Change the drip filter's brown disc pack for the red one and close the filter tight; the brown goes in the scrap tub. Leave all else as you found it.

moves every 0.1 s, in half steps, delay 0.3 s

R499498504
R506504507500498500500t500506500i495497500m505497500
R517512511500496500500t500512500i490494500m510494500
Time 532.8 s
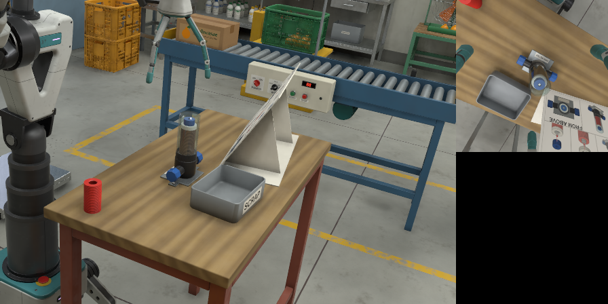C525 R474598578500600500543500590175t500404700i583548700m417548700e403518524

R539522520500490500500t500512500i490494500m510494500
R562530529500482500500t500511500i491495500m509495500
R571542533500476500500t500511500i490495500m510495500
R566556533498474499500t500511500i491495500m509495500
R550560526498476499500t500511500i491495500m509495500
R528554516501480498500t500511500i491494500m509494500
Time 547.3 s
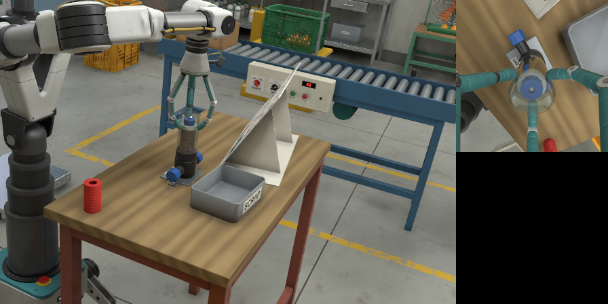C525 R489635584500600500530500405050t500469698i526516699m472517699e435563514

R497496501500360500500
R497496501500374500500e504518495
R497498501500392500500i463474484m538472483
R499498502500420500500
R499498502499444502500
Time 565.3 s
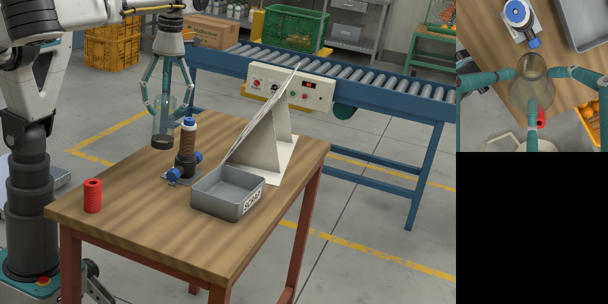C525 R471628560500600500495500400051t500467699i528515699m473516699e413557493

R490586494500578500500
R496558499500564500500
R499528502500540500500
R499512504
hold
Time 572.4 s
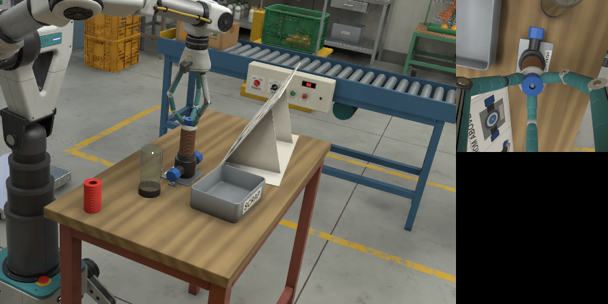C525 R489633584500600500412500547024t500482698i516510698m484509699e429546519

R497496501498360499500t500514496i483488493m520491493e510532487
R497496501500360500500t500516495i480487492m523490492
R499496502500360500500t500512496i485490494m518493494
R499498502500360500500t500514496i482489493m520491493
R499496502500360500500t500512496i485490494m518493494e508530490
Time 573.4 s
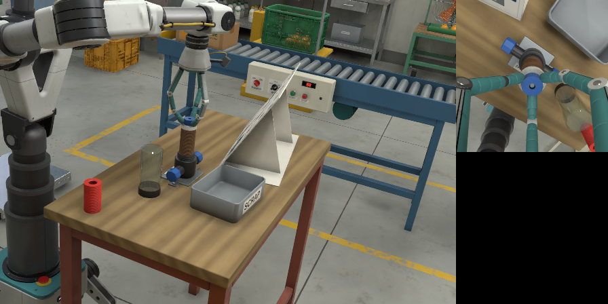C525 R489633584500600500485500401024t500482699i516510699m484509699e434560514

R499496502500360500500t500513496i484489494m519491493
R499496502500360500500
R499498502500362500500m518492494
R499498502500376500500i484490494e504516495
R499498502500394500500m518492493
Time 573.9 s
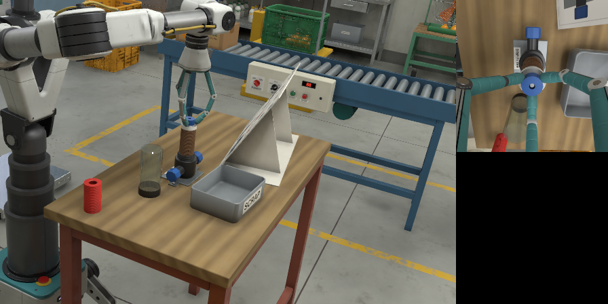C525 R489633584500600500582500443024t500482699i517509699m484509699e435566513

R499496502500420500500t500512497m517492494
R499498504500442500500
R499498504500466500500
hold
hold
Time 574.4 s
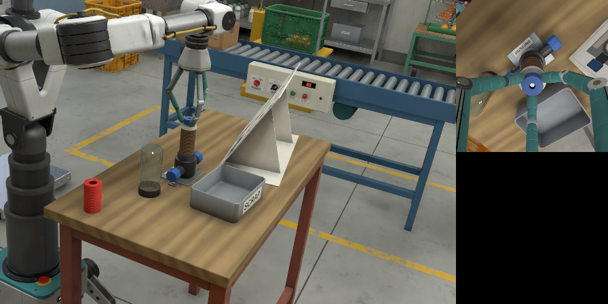C525 R489633584500600500600500501024t500482699i517510699m484509699e436568513

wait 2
R499498502500502500500t500506498i492495497m509496497
R499498502500506500500t500499500i500500501m501500500
R499498502500516500500i501500500m499500500
R499498504500530500500t500499500i501501500m499501500
R499498504500556500500t500498500i501501499m498501500
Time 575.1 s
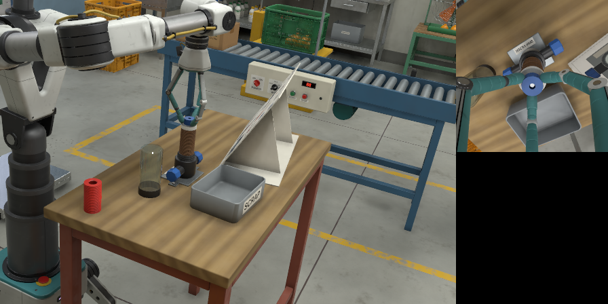C525 R489633584500600500600500508025t500481699i517510699m484509699e436569513

R499498504500582500500t500497500i502501500m498501500
R499498504498608499500i502501500m498501500
R499498502498626499500t500498500m498501500e494476504
R499498502500638500500t500498500i501501500m498501500
R499498502500642500500
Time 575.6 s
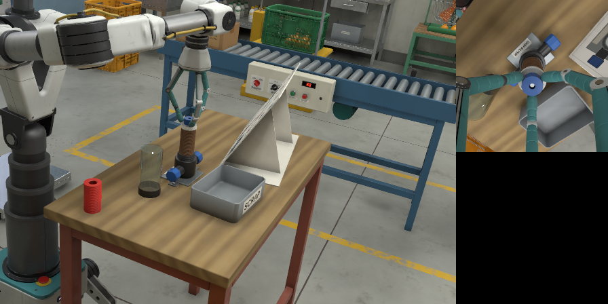C525 R489633584500600501596500472032t500477699i520511699m481511699e436567513

R499498502500644500500i501500500
R499498504500642500500
R499498504500642500500e490474503
R499498504500642500500
R499498504500644500500
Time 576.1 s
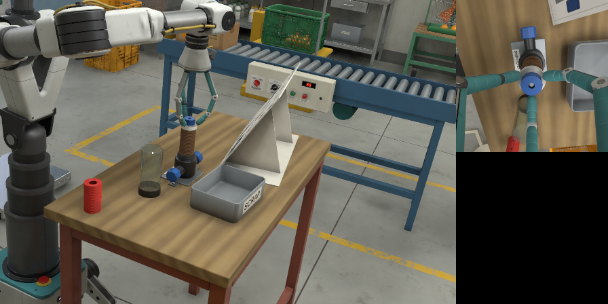C525 R489633584500600500530500405036t500475699i521512699m479512700e434562514

R499498504500644500500
R499498502500644500500e490468509
R499498502500644500500
R499498502498644499500
R499498504500642500500
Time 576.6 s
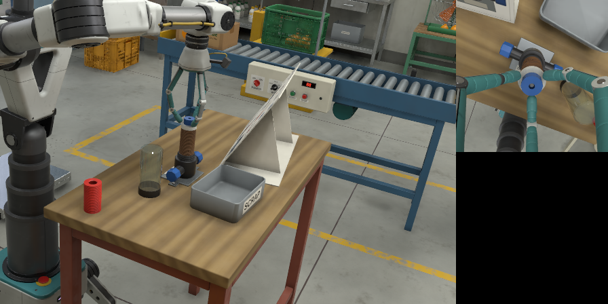C525 R489633584500600500434500425036t500475699i521512699m479512700e432556515

R499498504500642500500
R499498502500642500500e488466514
R499498502500644500500
R499498502500644500500
R499498504500644500500
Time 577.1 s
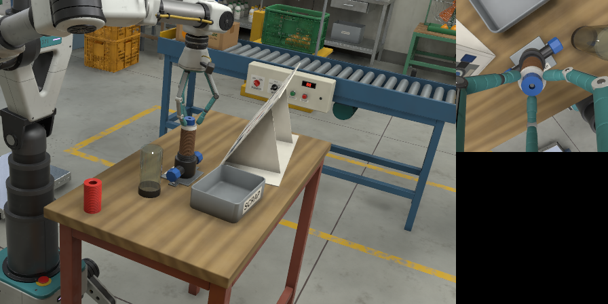C525 R489633584500600500402500518036t500475699i521512699m479512700e430549518

R499498504500642500500
R499498504500630500500e488464525
R499498502500614500500
R499498502500588500500
R499498502500564500500
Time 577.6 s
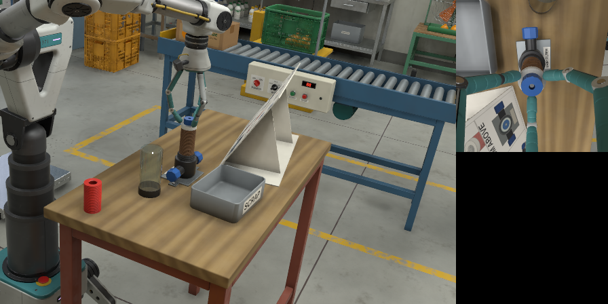C525 R489633584500600500465500594036t500475699i521512699m479512700e427541522

R499498502500538500500
R499498504
hold
hold
hold
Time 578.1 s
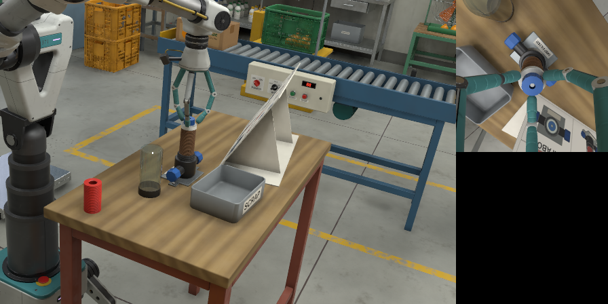C525 R489633584500600500517500598036t500475699i521512699m479512700e425537525

R499498502500498500500t500502500i498499500m503499500
R499498502500494500500t500504500i496498500m504498500
R499498502500488500500t500504500m504498500
R499498502500480500500t500504500i496498500m504497500
R499498504500462500500t500504500i496498500m504497500
R499498504500440500500t500504500i501500500m501500500
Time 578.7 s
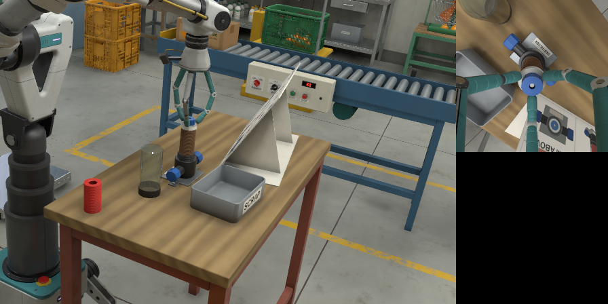C525 R489633584500600500517500599030t500478699i519511699m482511699e425537525

R499498504500414500500t500504499i495496498m507497498
R499498502500392500500t500511496i486490495m517492494
R499500504500376500500t500518493i477485490m525487489e513536477
R499498504498366499500t500518493i477486490m526487489
R499498504498360499500
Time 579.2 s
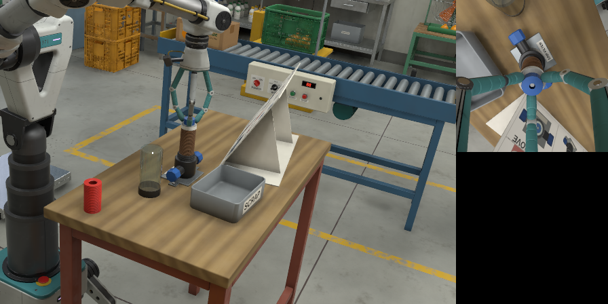C525 R489633584500600500470500595025t500481699i516510699m483509700e427542522

R499498504498358499500
R499498502500356500500i478486491
R499498502500356500500
R497498501500358500500e510534485
R497498501500358500500
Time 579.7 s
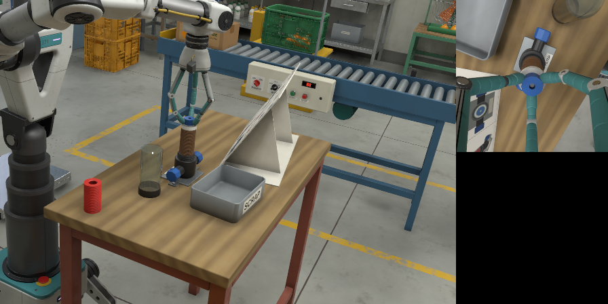C525 R489633584500600500407500537023t500482698i516510699m484509699e430549518

R499496502500358500500
R499498502500356500500
R499498502500356500500
R499498502501358498500e508530490
R499498502501358498500
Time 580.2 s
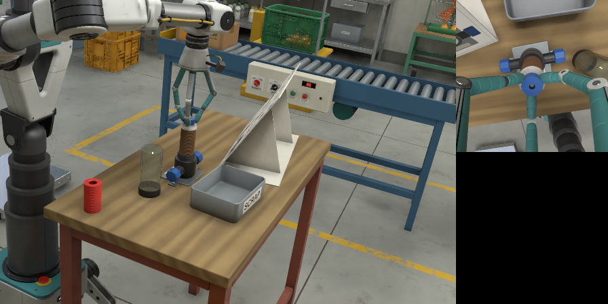C525 R489633584500600500420500440023t500482698i516509699m484509699e432557515

R499498502501358498500
R499498502500356500500
R499498502500356500500
R499498502500356500500e506522496
R499498504500358500500
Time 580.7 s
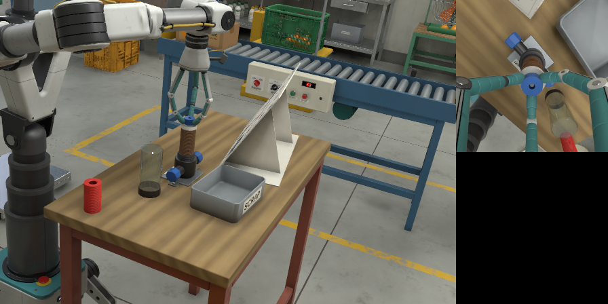C525 R489632584500600500510500401023t500482698i516509699m484508699e434563514

R499498502500358500500
R499498504500360500500
R499498502500374500500
R499498504500392500500
R499498504500418500500
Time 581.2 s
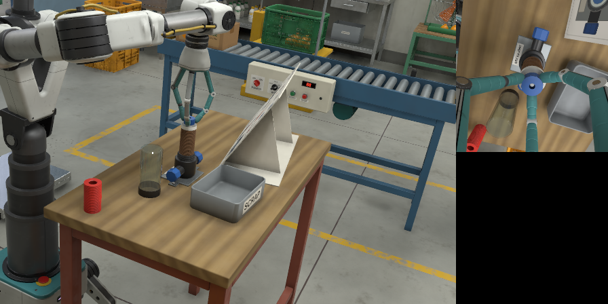C525 R489632584500600500590500457023t500482698i516509699m484509699e436567513

R499498504500442500500
R499498504498468499500
hold
hold
R499498502500498500500
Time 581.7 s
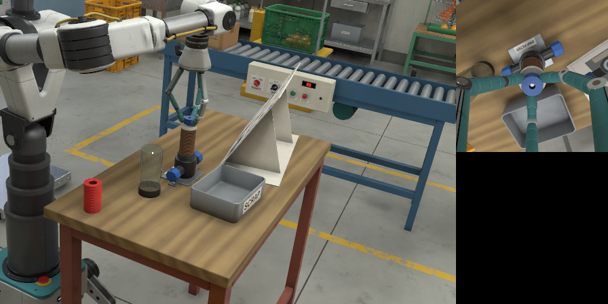C525 R489632584500600500598500522023t500482698i516509699m485509699e436570513

hold
Rt500517495i477487491
hold
R499498504500502500500t500508498i488493496m513494496
R499498504500504500500t500500499i500499500m500500501
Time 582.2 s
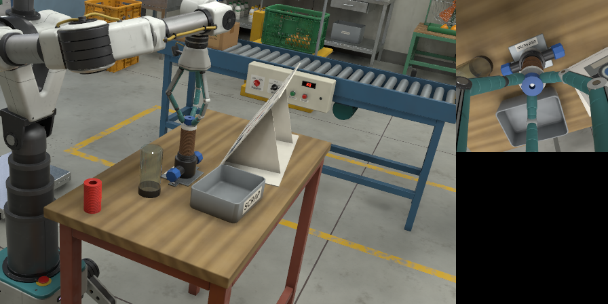C525 R489632584500600500597500526023t500482698i516509699m485509699e436570513

R499498504500510500500t500499500i501500500m499500500
R499498504500520500500t500499500i501501500m499501500
R499498502500540500500t500498500i501501500m499501499e496488499
R499498502500568500500t500498500i502502500m498501500
R499498502500596500500i502501500
R499498504500616500500t500499500i502501500m497501500
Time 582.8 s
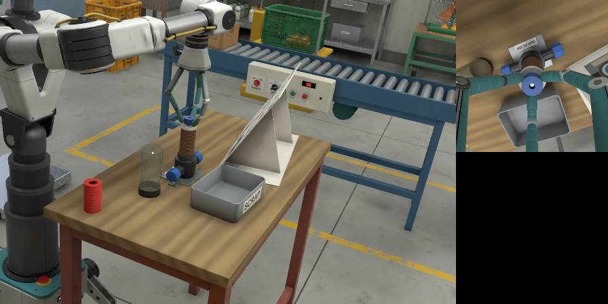C525 R489632584500600500598500518028t500480698i518510699m483511700e436570513

R499498504500628500500t500498501
R499498504500632500500t500498501i501501500m498501500
R499498504500634500500t500498501e493478501
R499500502500636500500
R499498502500636500500
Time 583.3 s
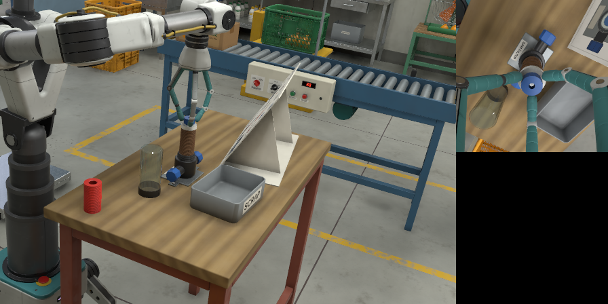C525 R489632584500600500585500447034t500477699i521512699m479512699e435566513

R499498504500636500500
R499498504500636500500e490474503
R499498504500636500500
R499498504500636500500
R499498502500634500500
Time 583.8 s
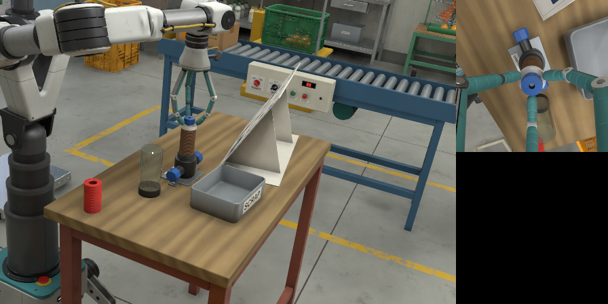C525 R489632584500600500504500400036t500475700i521512699m479512699e434561514

R499498502500634500500
R499498502500636500500e492472510
R499498504500636500500
R499498504500636500500
R499498504500636500500
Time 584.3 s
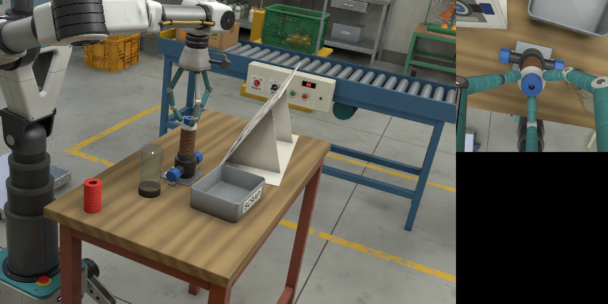C525 R489632584500600500420500440036t500475700i521512699m479512699e432555516

R499498502500636500500e488468513
R499498502500636500500
R499498502500634500500
R499498504500634500500
R499498504500636500500e487464521
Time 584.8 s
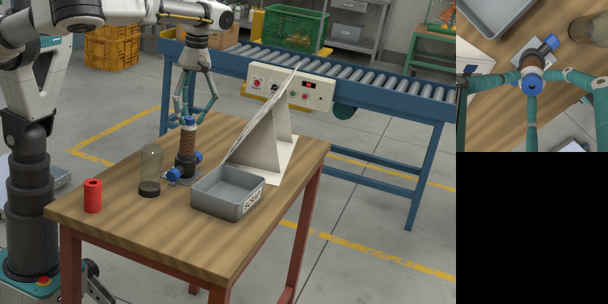C525 R489632584500600500406500533036t500475700i521512699m479512699e429548518

R499498504500630500500
R499498502500620500500
R499498502500600500500
R499498502500576500500
R499498504500550500500
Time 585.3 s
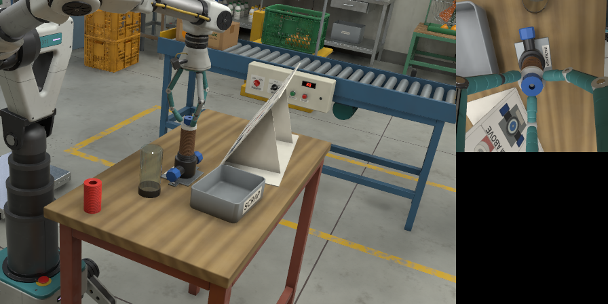C525 R489632584500600500473500596036t500475700i521512699m479512699e427541523

hold
hold
R499498502500504500500
hold
hold
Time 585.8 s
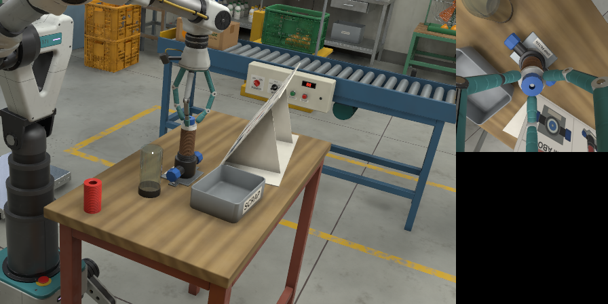C525 R489632584500600500517500599036t500475700i521512699m479512699e426538525

R499498504500498500500t500503500i498499500m502499500
R499498504500494500500t500505500i496498500m504498500
R499498504500488500500t500505500m504498500
R499498502500480500500t500505500i496498500m504498500
R499498502500460500500t500501500i496498500m504497500
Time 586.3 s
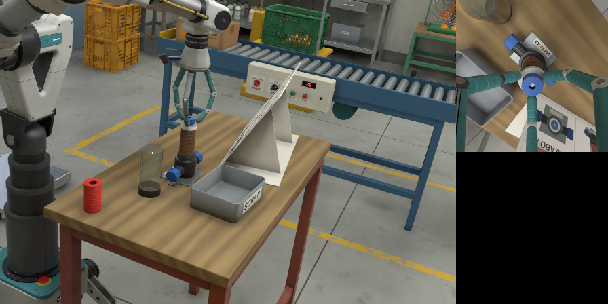C525 R489632584500600500518500598033t500477700i520512699m480512699e426538524

R499498504500440500500t500503499i497498499m504498499
R499500504500414500500t500511496i488492495m513493495e510522487
R499500504500392500500t500518494i480486491m522489491
R499498502498376499500t500520493i478485491m525488490
R499498504498366499500
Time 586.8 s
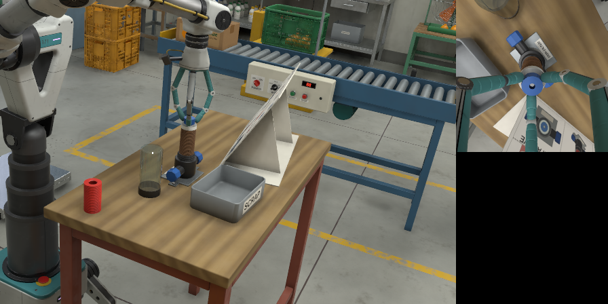C525 R489632584500600501485499599025t500481699i516510699m483508700e427541522

R499498504500360500500m525489490
R499498504500358500500t500518494i479485491
R499498504500356500500
R499498504498356499500e512536486
R499498504500356500500
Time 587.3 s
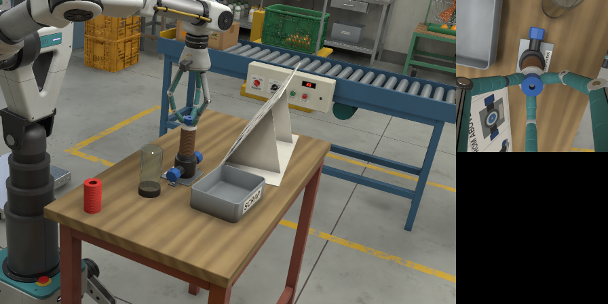C525 R489632584500600500416500555023t500482699i515510699m484508699e430548518

R497498501500358500500
R497498501500358500500
R497498501500358500500e509532488
R499498502500356500500
R499498502500356500500
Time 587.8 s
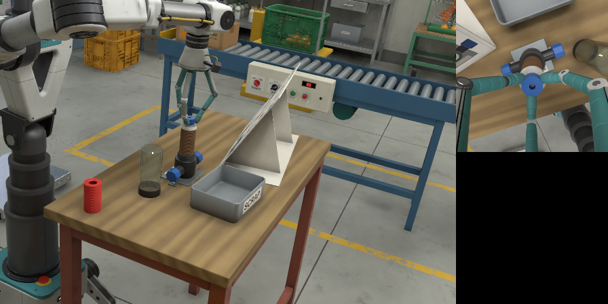C525 R489632584500600500415500447023t500482699i515510699m484508699e432556516

R499498502500356500500
R499496502501358498500e507524494
R499498502501358498500
R499498502500358500500i479484491m525490490
R499498502500356500500
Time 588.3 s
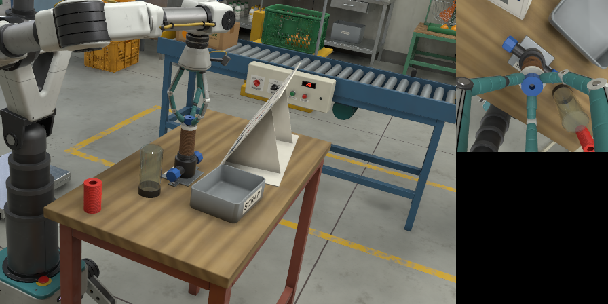C525 R489632584500600500491500400023t500482699i515510699m484508699e434562514

R499498502500356500500
R499498502500356500500
R499498502500360500500e505518498
R499498502498374499500
R499498504498392499500t500512496i485489494m516493494
